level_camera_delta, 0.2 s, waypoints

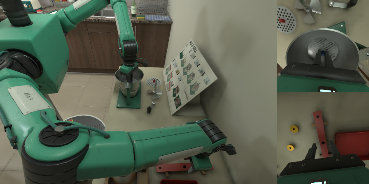R 208 566 204, 0 100 0, 6 0 -100, 46. L -40 521 646, -1 100 0, -52 -1 -85, 13. Base. Camera 624, 1 68 73, 100 -2 0

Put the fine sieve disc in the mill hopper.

R500500500 L499504500500500500487 B500500500
